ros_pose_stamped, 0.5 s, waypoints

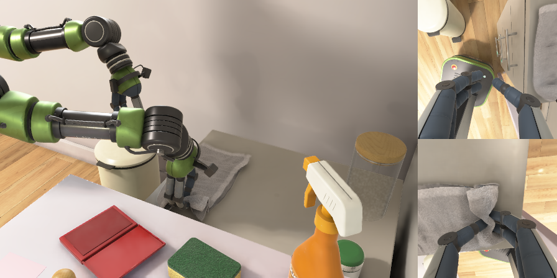R 358 -345 28, -2 -1 -100, -88 -48 2, 0, tips 0 -7 141, 12 10 145, -12 10 145. L 356 -90 113, 0 0 -100, 24 -97 0, 16, tips 0 17 146, 12 -16 147, -12 -16 146. Camera 21 -937 639, 47 69 -55, 82 -57 0
right_pose: {position: {x: 0.3585, y: -0.3451, z: 0.0282}, orientation: {x: 0.860, y: -0.510, z: -0.009, w: 0.008}}
right_gripper: {position: 0.0000}
right_thumb: {thumb_x: 0.0000, thumb_y: -0.0065, thumb_z: 0.1410}
right_index: {index_x: 0.0115, index_y: 0.0104, index_z: 0.1450}
right_middle: {middle_x: -0.0115, middle_y: 0.0096, middle_z: 0.1446}
left_pose: {position: {x: 0.3555, y: -0.0896, z: 0.1128}, orientation: {x: -0.993, y: -0.120, z: -0.002, w: 0.000}}
left_gripper: {position: 0.0164}
left_thumb: {thumb_x: 0.0000, thumb_y: 0.0171, thumb_z: 0.1457}
left_index: {index_x: 0.0115, index_y: -0.0163, index_z: 0.1468}
left_middle: {middle_x: -0.0115, middle_y: -0.0164, middle_z: 0.1464}

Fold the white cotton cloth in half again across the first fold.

right_pose: {position: {x: 0.4141, y: -0.3184, z: 0.0989}, orientation: {x: 0.843, y: -0.497, z: -0.108, w: 0.176}}
right_thumb: {thumb_x: 0.0000, thumb_y: 0.0157, thumb_z: 0.1277}
right_index: {index_x: 0.0115, index_y: -0.0120, index_z: 0.1336}
right_middle: {middle_x: -0.0115, middle_y: -0.0113, middle_z: 0.1337}
left_gripper: {position: 0.0167}
left_thumb: {thumb_x: 0.0000, thumb_y: 0.0173, thumb_z: 0.1458}
left_index: {index_x: 0.0115, index_y: -0.0159, index_z: 0.1467}
left_middle: {middle_x: -0.0115, middle_y: -0.0165, middle_z: 0.1463}
